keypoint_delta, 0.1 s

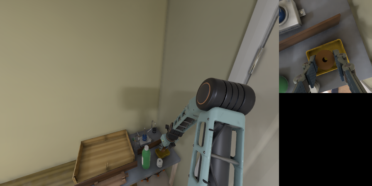R 185 665 506, -9 94 32, 96 0 29, 37. Base. Camera 740, 0 38 92, 100 0 0

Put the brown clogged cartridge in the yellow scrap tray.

R500503500507499502492499498 B500500500
